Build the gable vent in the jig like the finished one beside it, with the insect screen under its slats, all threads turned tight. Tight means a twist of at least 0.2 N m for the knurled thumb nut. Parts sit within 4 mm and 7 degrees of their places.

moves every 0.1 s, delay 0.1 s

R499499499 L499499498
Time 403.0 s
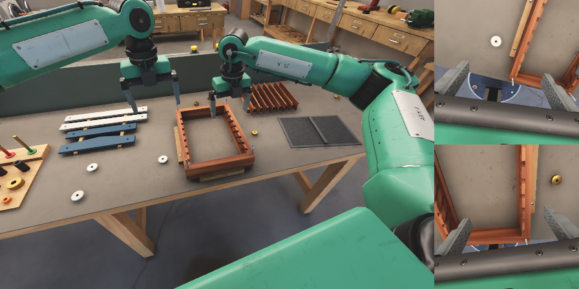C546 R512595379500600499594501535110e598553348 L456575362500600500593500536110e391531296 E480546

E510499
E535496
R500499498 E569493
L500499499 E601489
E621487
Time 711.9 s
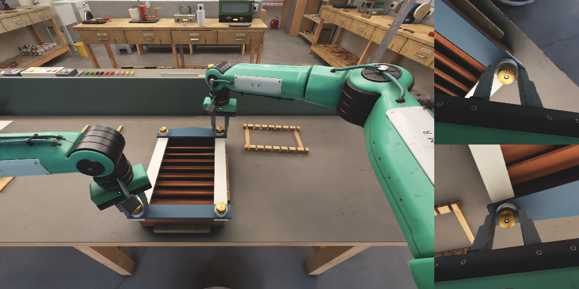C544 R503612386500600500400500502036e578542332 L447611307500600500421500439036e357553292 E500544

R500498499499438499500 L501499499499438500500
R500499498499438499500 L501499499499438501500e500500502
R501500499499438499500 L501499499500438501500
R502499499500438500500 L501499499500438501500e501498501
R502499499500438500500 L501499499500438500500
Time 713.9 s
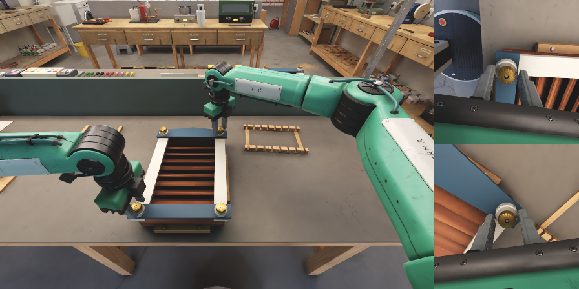C544 R503612387500600500571500570036e579551333 L447611308500600500512500599036e357552292 E500544

R501499498500501500464 L501499499500501500464
hold
R501499499
hold
R501499499500513500500 L501499499500513500500
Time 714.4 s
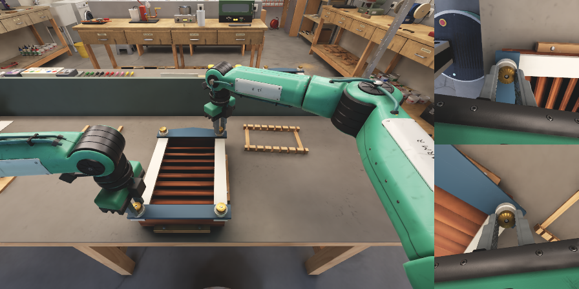C544 R503612387500600500572500570025e579551333 L447611307500600500513500599025e356553292 E500544

R501499499500537501500 L501499499500537500500
R501499499501555501500 L501499499500555499500
R501499499501562501500e497496500 L501499499500562499500e499500500
R501499499501562501500 L501499499500562499500
R501499499501562501500 L501499499501562499500
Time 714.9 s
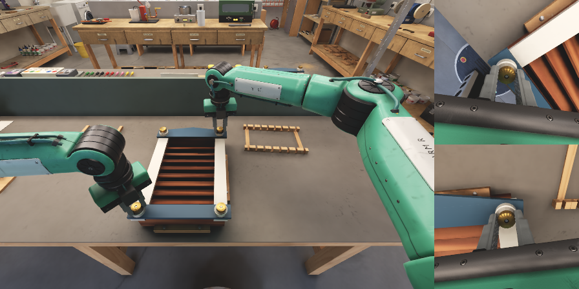C544 R503612387501600500600499498025e579550333 L447611307500600500579500561025e356553292 E500544

R501499499501562501500 L501499499501562499500e500499499
R501499499501562501500 L501499499501562500500
R501499499501562502500e499496500 L501499499500562500500
R501499499501563502500 L501499499500563500500
R501499499501563501500 L501499499500563499500
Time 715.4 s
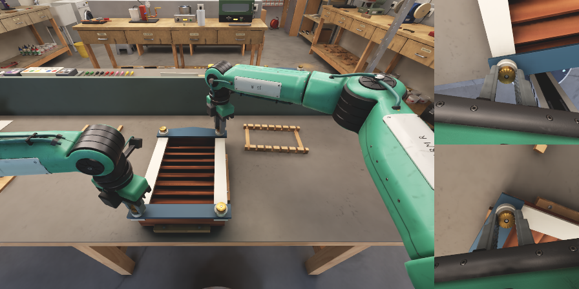C544 R503612386500600500542500409025e578548333 L447611307500600500589500455025e357553292 E500544

R501499499501562501500 L501499499500562499500
R501499499501562501500 L501499499500562499500e499500499
R501499499502562501500 L501499499500562500500
R501499499502562500500 L501499499500562500500
R501499499501562500500e496492500 L501499499500562500500e502500500
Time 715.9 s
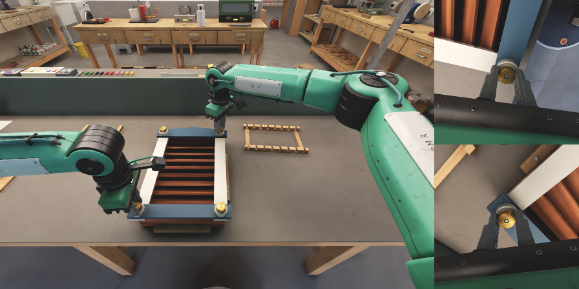C544 R503612387500600500436500423025e578546332 L447611307500600500498500400025e356553292 E500544

R501499499501562501500 L501499499500562499500
R501499499501563501500 L501499499500563499500
R501499498501563501500 L501499499500563499500e501499500
R501499498501562501500 L501499499501563499500
R501499498501562501500 L501499499501562499500
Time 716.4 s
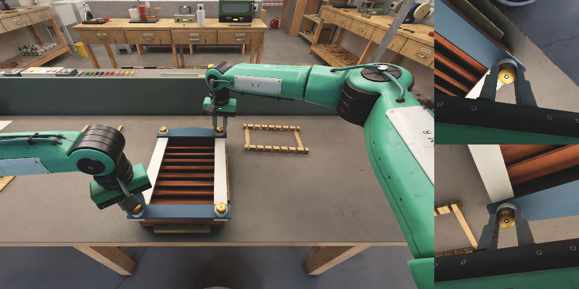C544 R503611387500600501406500535025e577542332 L447611307500600500405500469025e356552292 E500544

R501499499500562501500 L501499499501562499500e501500500
R501499499500563501500 L501499499500562499500
R501499499501562501500 L501499499500562499500
R501498499501563501500e496491499 L501499499500563499500e500501500
R501498499501562502500 L501499499500563499500
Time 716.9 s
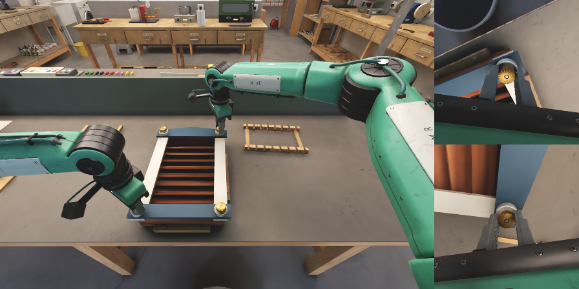C544 R503612387501600500480500598025e576540332 L447611308500600500423500564024e356553292 E500544

R501498499501549501500 L501499499500549499500
R501498499501525500500 L501499499500524500500
L501499499500507500500
hold
hold
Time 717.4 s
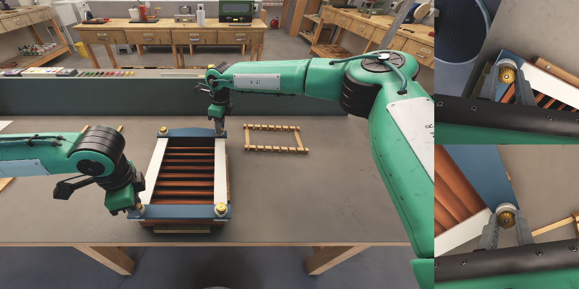C544 R503612386501600499535500594024e575537331 L447611307500600500469500595024e356554292 E500544

R501498499501500500512 L501499499500500500512
hold
hold
hold
R501500499500487500500 L501499499500487500500
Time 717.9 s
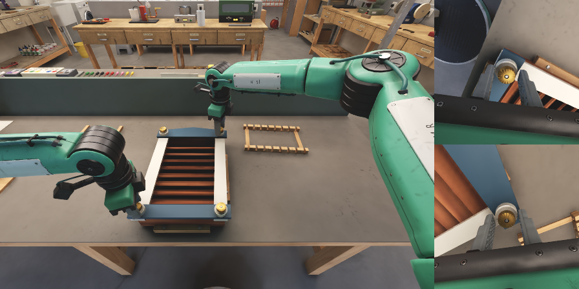C544 R503612386501600500535500594036e576537331 L447611308500600500469500595036e356554292 E500544

R501500499500465500500 L501499499500465500500e500499500
R501499499500449500500 L501499499500448500500
R501499499499443499500 L501499499500442501500
R501499499499442499500 L501500498500441501500e500498501
R500500498500442499500 L501499499500441500500
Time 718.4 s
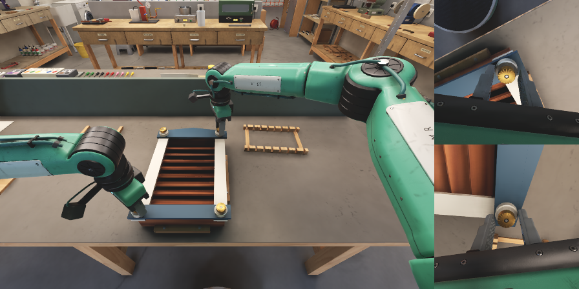C544 R503613387500600500463500593036e576539332 L447612308500600500413500549036e356554292 E500544

R501499499500442500500 L501499499500441500500
R501498499500442499500 L501499499500442501500
R501499499500441499500 L501499499500441501500
R501500498500442499500 L501499499500441500500e500498500
R501499499499442499500 L501499499500441500500
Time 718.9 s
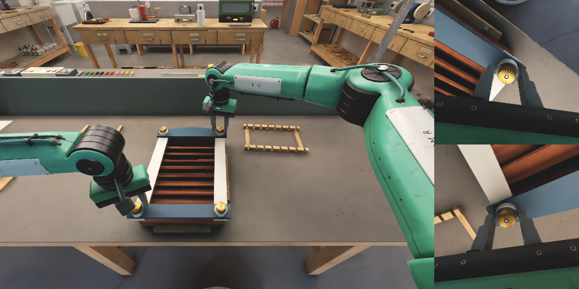C544 R503612387500600501401500514036e578543332 L447611307500600500415500447036e356554292 E500544

R501498499499442499500 L501499499500441501500
R501500499499442500500 L501499499499441501500
R501499499500442500500 L501499499500441500500e501498500
R501499499500442499500 L501499499500442500500
R501499498500441499500 L501499499500441500500
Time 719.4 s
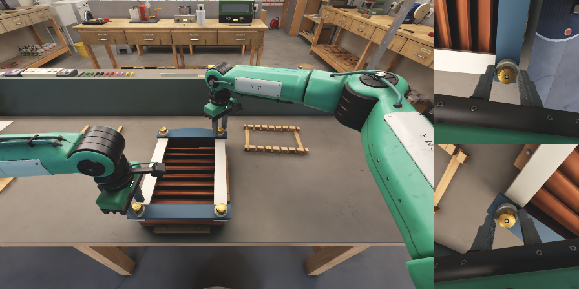C544 R503612386500600500438500422036e578545332 L447611307500600500504500400036e356553292 E500544

R501498499499442499500e497503501 L501498499500441501500
R501499499499443499500 L501499499500441501500
R501499499499442500500 L501499499500441500500
R501500498499442500500 L501500499500441500500e500500500
R501499499500442499500 L501499499500441500500
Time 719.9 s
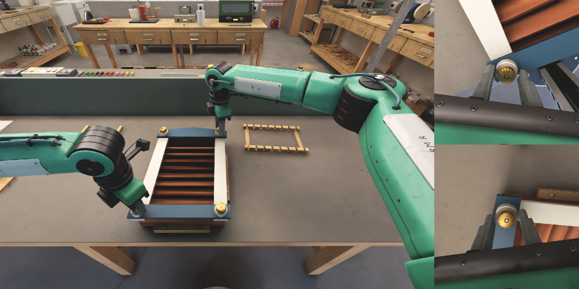C544 R503612387500600500537500407036e578547333 L447611307500600500589500455036e356553292 E500544

R501499499500442499500 L501499499500441500500
R501499499500441500500 L501499498499441500500e501498500
R501499499499442500500 L501499499500441500500
R501499499500454499500 L501498499500454501500
R501498499500476499500 L501499499500476501500
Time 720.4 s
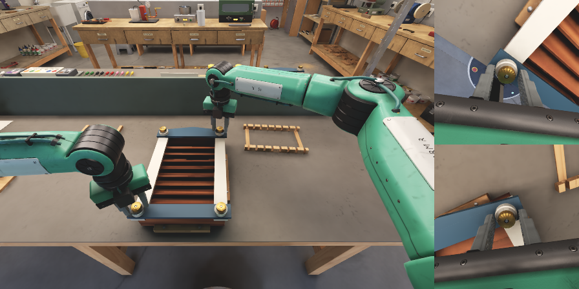C544 R503612387500600500599500484036e579549333 L447611307500600500583500555036e356552292 E500544

hold
R501499499
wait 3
R501500499
hold
hold
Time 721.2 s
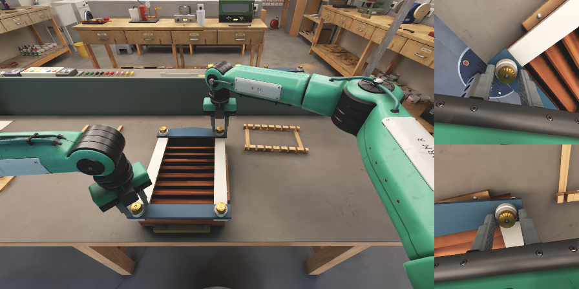C544 R503612387501600500600499496036e579550333 L447611307500600500576500564036e357552292 E500544

hold
R501499499500500500464 L501499499500500500464
hold
hold
hold
R501499498500513501500 L501499499500513500500
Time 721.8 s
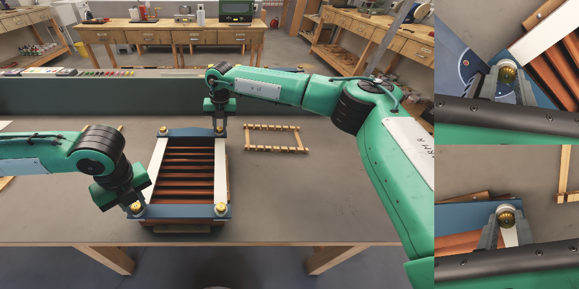C544 R503612387501600500600499496025e578550333 L447611307500600500577500564025e356552292 E500544

R501499498501535501500e499496500 L501499499500535499500
R501499498501551501500 L501499499500552499500
R501499498501557501500 L501499499500558499500
R501499499501558501500 L501499499501559499500e500499499
R501499499501558502500 L501499499501559499500
